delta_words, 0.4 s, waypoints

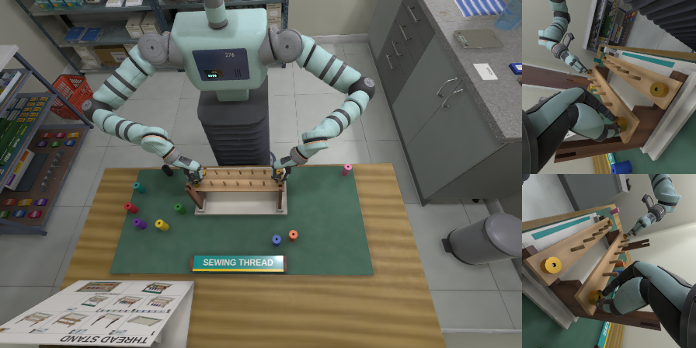R -280 766 390, -1 91 -43, 100 -3 -9, 1, tips 12 29 104, 13 49 105, 5 37 62. L 30 768 388, -7 91 -41, 100 4 -8, 1, tips 12 -30 104, 13 -51 106, 5 -37 62. Base. Camera 913, -5 88 48, 100 5 0

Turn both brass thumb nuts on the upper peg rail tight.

R right 3 down 3 near 2 tipnear 1 cw 48 tipright 1 open 1t500500500i499502501m500499499 L right 1 down 2 near 3 cw 48 tipleft 1 open 1t502501501i500503499m500500500 B500499500
